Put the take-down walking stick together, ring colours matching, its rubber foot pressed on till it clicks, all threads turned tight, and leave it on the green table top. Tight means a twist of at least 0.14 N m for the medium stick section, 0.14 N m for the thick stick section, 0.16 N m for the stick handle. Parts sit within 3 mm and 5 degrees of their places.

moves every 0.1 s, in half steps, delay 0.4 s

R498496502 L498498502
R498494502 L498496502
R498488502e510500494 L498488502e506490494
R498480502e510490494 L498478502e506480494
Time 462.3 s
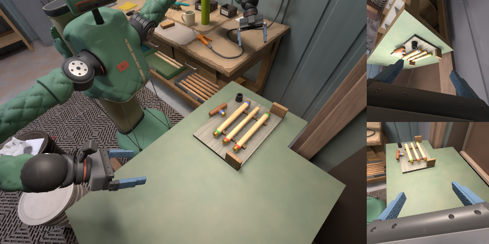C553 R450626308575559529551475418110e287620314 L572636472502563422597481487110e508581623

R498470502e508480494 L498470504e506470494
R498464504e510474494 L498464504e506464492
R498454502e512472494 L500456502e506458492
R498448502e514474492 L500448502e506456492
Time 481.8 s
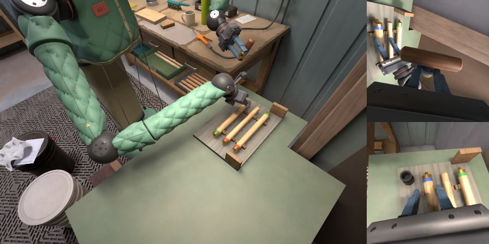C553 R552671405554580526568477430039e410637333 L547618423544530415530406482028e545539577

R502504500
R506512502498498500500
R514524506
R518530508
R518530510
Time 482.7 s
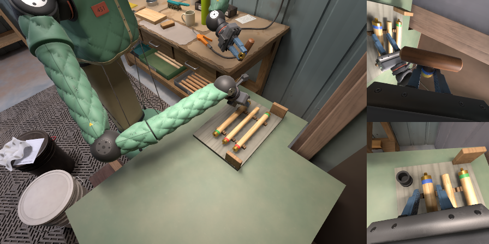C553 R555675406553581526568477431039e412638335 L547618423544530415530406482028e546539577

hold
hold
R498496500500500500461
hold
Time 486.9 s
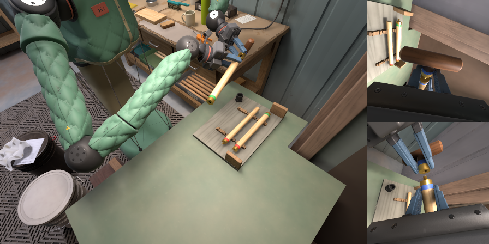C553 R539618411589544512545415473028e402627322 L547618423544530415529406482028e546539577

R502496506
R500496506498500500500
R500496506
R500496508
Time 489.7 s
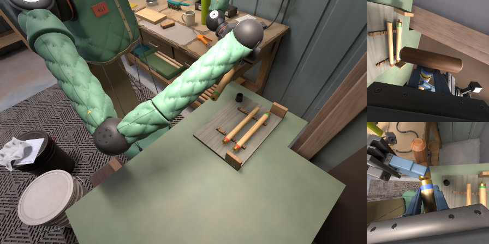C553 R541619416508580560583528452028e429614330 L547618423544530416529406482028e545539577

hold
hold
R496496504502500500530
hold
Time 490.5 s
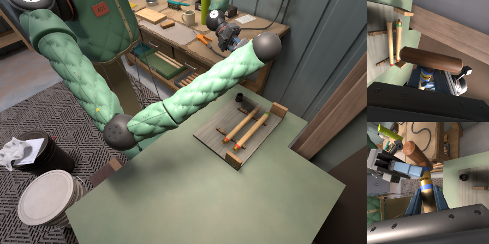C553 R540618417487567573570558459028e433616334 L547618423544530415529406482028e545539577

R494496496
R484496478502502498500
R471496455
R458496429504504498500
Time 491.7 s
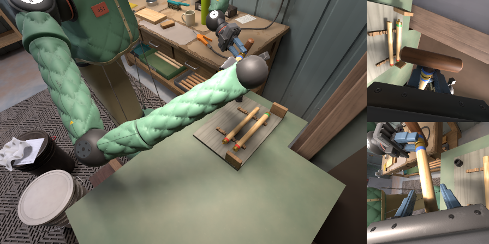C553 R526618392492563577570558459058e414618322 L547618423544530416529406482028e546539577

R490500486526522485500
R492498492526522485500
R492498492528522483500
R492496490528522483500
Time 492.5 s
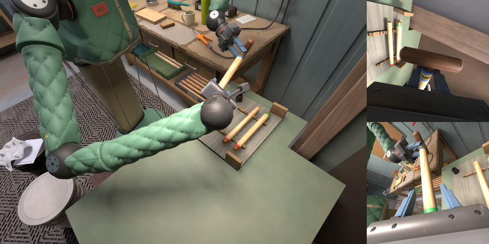C553 R518618378522537590570558459058e386630318 L547618423544530416529406482028e546539577

R492496488526522485500
R492496490522518488500
R494496492514514482500
R496496496489508454500
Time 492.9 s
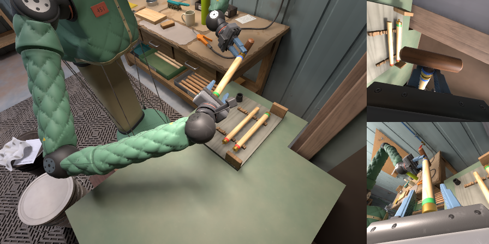C553 R517617375539517590570558459058e375640323 L547618423544530416529406482028e546539577

R498498500460502423500
R500498502446500407500
R500498502442500403500
R498498502444500405500
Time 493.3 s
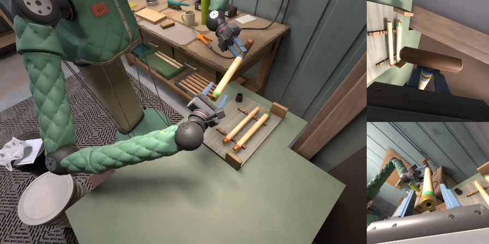C553 R516617373551501586573554457058e366649329 L547618423544530416529406482028e546539577

R496496502444500403500
R496498502444500405500
R498496500444502405500
R498496500442502403500
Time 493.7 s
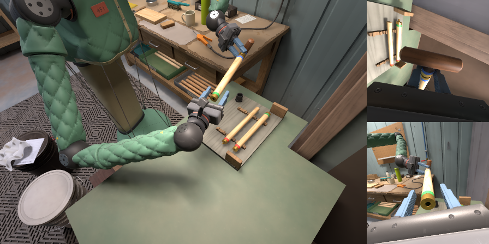C553 R516617373551500586584480450058e369659339 L547618422544530416529406482028e546539576

R498498502444500405500
R498496502444500405500
R498496500446500411500
R498498500465500441500
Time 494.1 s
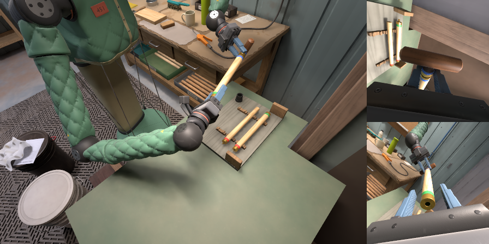C553 R516617373552499586545415472058e373666349 L547618423544530416529406482028e546539576

R498498500
R496498498498500498500
hold
R496496500500500500487
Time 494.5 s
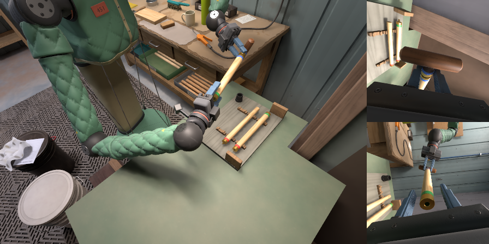C553 R516617373551499586483402509058e378672357 L547618423544530416529406482028e546539576

hold
R498496500500500500460
R498498498500500500460
R496498498500500500475
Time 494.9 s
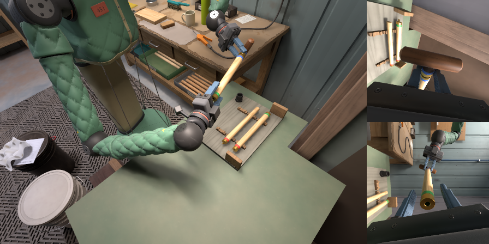C553 R516617373551500586480403512058e379672358 L547618423544530416529406482028e546539576

hold
R496496498504500506500
R498496500523500538500e504492488
R498496500544500573500
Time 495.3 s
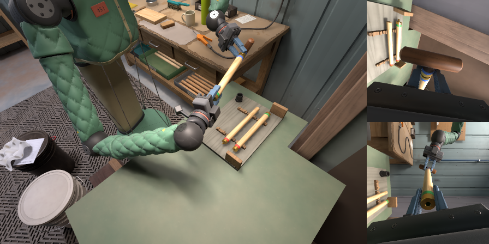C553 R516617373551500586480403512025e379672358 L547618423544530416529406482028e546539577

R496498500554500591500
R496496498556500595500
R496496498556498595500
R496496498556498595500
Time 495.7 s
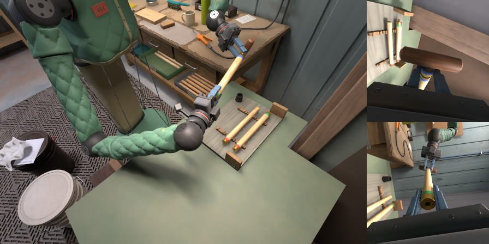C553 R516617373551500586498400501025e378671357 L547618423544530416529406482028e546539577

R496498500558498597500
R496498500558500597500e491468460
R496498500556498595500
R496498500556498597500
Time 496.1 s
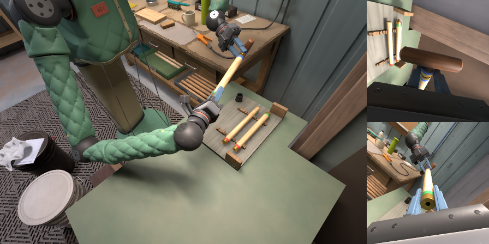C553 R516617373551500586560428464025e374666348 L547618423544530416530406482028e546539577

R496498500554498595500
R496496500556498597500
R496496500554498595500
R496498500556496595500
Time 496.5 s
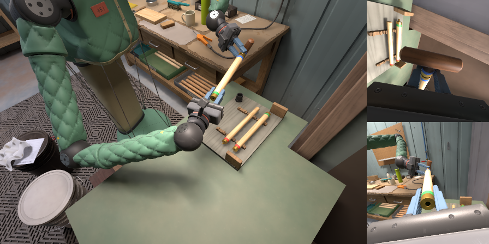C553 R516617373551499586586502449025e369659340 L547618423544530416530406482028e546539577

R496498502556496595500
R496496502556496597500
R496496502556496595500
R496496502556498593500
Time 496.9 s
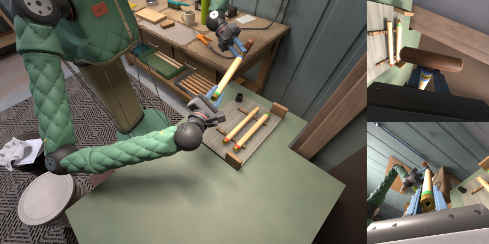C553 R516617373552499586559573465025e365650330 L547618422544530416530406482028e546539577

R496496502556498595500
R498494500558498597500
R498496500558498595500
R498496502558498595500
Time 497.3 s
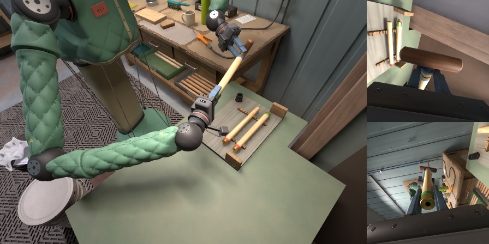C553 R516617373552499586495600504025e363639320 L547618422544530416529406482028e546539577

R498496502558498595500
R498496502556498595500
R498496500558498595500
R498496502556500593500
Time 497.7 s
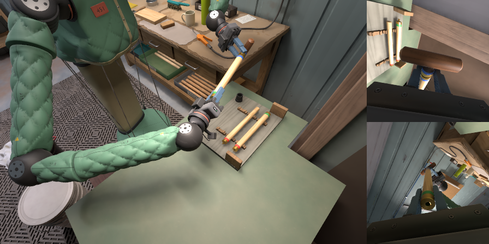C553 R516617373552499586434564540025e362626312 L547618422544530416529406482028e546539577

R498496502556500595500
R498496502556498595500
R498498502556498595500
R498496502556498595500 L498496502498500500500
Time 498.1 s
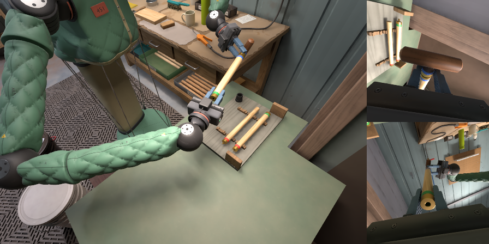C553 R516617373551499586415488551025e363615306 L547618422544530416529406482028e546539577

R496496502556498595500
R496496502552498589500
R498496502533498555500
R498496502514498522500
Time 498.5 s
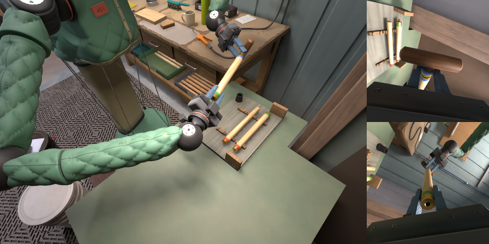C553 R516617373552499586448420531025e364604302 L547618422544530416529406482028e546539577

hold
R496496502500498500500
hold
R498498502
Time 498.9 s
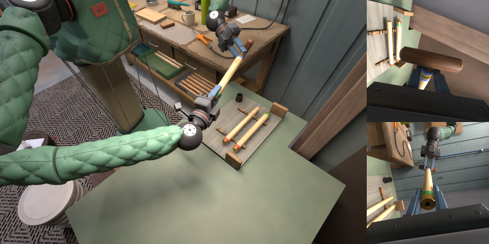C553 R516617373552500585495400503025e366594299 L546618422544530416529406482028e546539577

R498498502500498500513
hold
hold
hold
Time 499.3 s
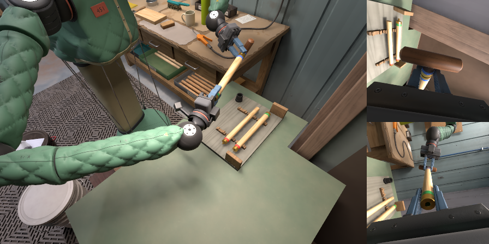C553 R516617373552500585496400503025e366594299 L546618422544530415529406482028e546539577

R498496502496500492500
R498496502477500458500
R498498502454500423500
R498500502444500405500e502564520
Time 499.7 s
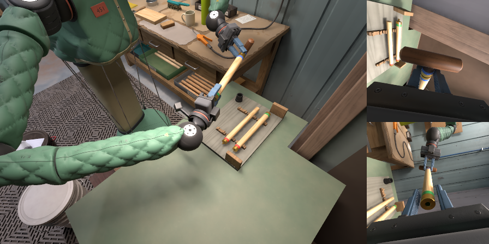C553 R516617373551500586496400503038e366594299 L547618422544530415529406482028e546539577

R498498502440500401500
R498498502440500401500
R498494500442500401500
R498496502442500399500
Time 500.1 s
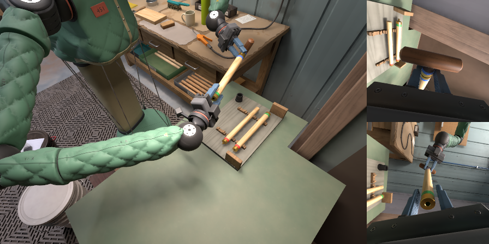C553 R516617373551500586460411523038e365598300 L547618422544530415529406482028e546539577

R498498502442502401500
R498498502442502401500
R498496502444500403500
R500496502442500399500
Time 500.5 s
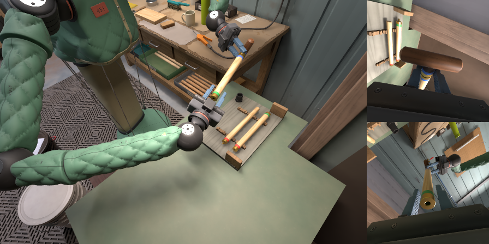C553 R516617373551500586417475549038e363610304 L547618422544530415529406482028e546539577

R500498502442502401500
R498498504440502399500
R498496502442500401500
R498496502442500401500
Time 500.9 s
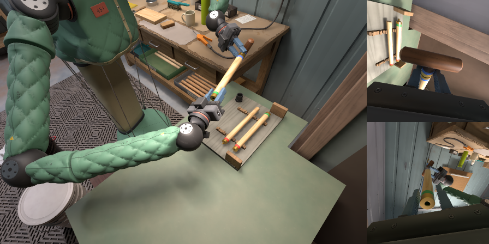C553 R516617373551499586428555543038e362622310 L547618422544530415529406482028e546539577

R498498502442500401500
R498498502444500403500
R498496502442500401500
R498496502442502401500
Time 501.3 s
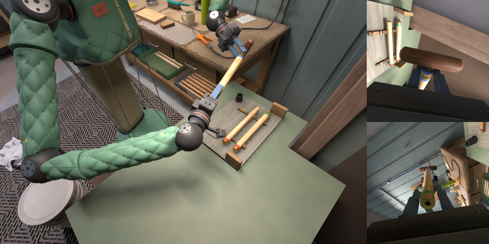C553 R516617373551499586488599508038e363634317 L547618422544530415529406482028e545539577

R498498502442502401500
R498498502442500401500
R498496502442500403500
R500496500442500401500
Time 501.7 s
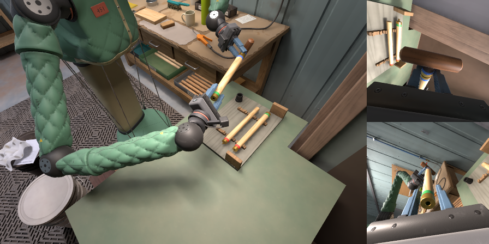C553 R516617373551500586555577468038e365646326 L547618422544530415529406482028e546539577

R498498500442500401500
R498496502442500399500
R498498502442500401500
R498496502440500399500
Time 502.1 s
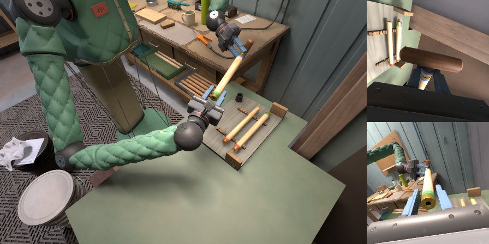C553 R516617373551500586586505449038e368656336 L547618423544530415529406482028e546539577

R498496500444500405500e535530549
R498498500465500439500
R498498500488500478500
hold
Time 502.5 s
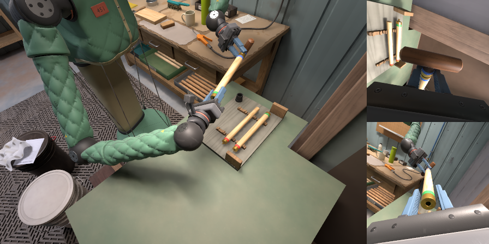C553 R516617373551500586561430464038e373665346 L547618423544530415529406482028e546539577

R496496500500500500462
hold
R498498500
R498498500
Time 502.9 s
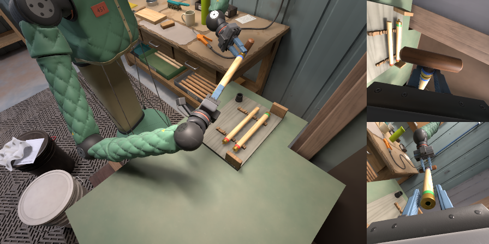C553 R516617373551500586531407481038e376669353 L547618423544530415529406482028e546539577

R498498500504500506500
R498496500523500540500
R498496500546500577500
R496496500556500597500
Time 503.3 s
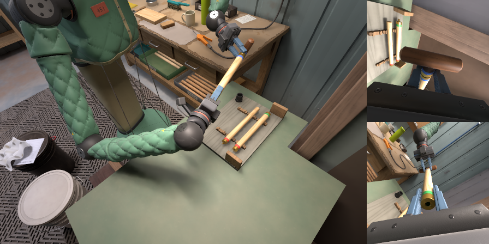C553 R516617373551500586531407481025e376669353 L547618423544530416529406482028e546539577

R496498500558500597500
R496498500558500597500
R496498500558498601500
R498498500558498601500
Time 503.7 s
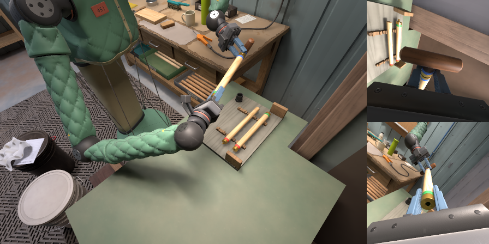C553 R516617374551500586562431463025e374666349 L547618423544530416530406482028e546539577

R498498502558498601500
R496496502556498599500
R496496502556498599500
R496498502558496597500
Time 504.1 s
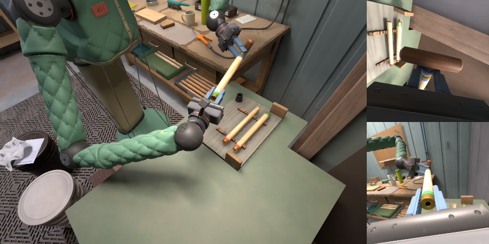C553 R516617373551499586586506449025e369659339 L547618423544530416530406482028e546539577

R496498502558496599500
R496496502558496599500
R496496502558496597500
R496496502558496597500
